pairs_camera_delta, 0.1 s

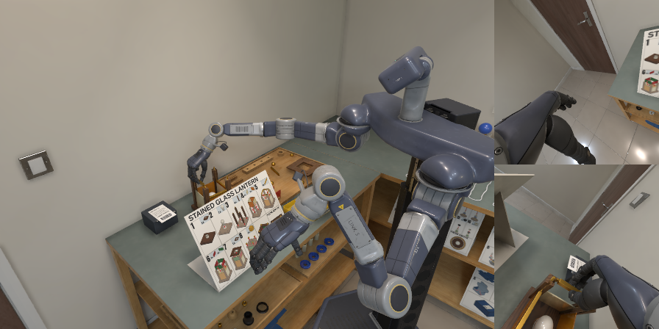R -213 69 1428, 1 89 46, -81 27 -51, 4, tips 15 36 125, 24 55 126, 6 56 126, -10 42 56, -22 41 51. L 75 231 801, 5 87 49, 96 -17 20, 96, tips 15 12 123, 21 -106 124, 4 -106 125, -13 -107 122, -28 -104 102. Base. Camera 963, -4 -87 -49

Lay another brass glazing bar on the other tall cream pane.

R: position x=+1 y=+6 z=+4 grip=-4 thumb thumb_x=+2 thumb_y=+16 thumb_z=-5 index index_x=-2 index_y=-8 index_z=-3 middle middle_x=+0 middle_y=-8 middle_z=-4 ring ring_x=+0 ring_y=+0 ring_z=+0 little little_x=+1 little_y=+0 little_z=+0 | L: position x=+0 y=+0 z=+0 | base forward=+0 left=+0 turn_left=+0.0
